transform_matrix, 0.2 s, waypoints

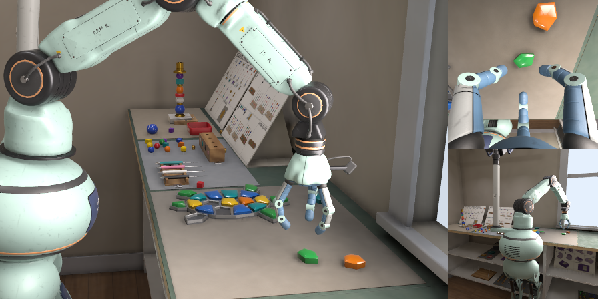R 517 -265 887, -1 1 -100, -53 -85 0, 62, tips 0 -39 147, 33 19 147, -34 20 147. Base. Camera 103 -1398 1362, 20 94 -26, 98 -20 2
matrix: 0.848 -0.530 -0.007 0.517 -0.530 -0.848 0.008 -0.265 -0.010 -0.004 -1.000 0.887; gripper: 0.062; thumb: 0.000 -0.039 0.147; index: 0.033 0.019 0.147; middle: -0.034 0.020 0.147
base: 0.000 0.000 0.000

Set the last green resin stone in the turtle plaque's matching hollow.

matrix: 0.853 -0.522 -0.006 0.517 -0.522 -0.853 0.007 -0.264 -0.009 -0.003 -1.000 0.888
base: 0.000 -0.023 0.002
